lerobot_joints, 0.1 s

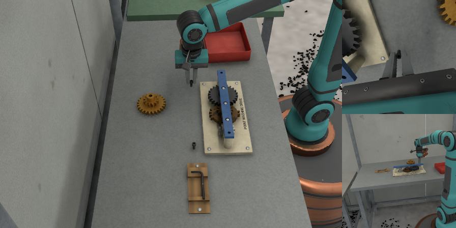R joints -19 -5 112 0 73 102, 563 178 48, 0 0 -100, 99 13 0, 12. Camera 469 1198 971, 11 -67 -73, -99 -13 -4
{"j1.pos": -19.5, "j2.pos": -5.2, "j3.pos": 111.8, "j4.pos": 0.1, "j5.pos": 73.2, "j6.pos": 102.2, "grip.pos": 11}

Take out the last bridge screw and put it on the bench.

{"j1.pos": -19.5, "j2.pos": -4.9, "j3.pos": 113.0, "j4.pos": 0.0, "j5.pos": 71.7, "j6.pos": 102.2, "grip.pos": 0}
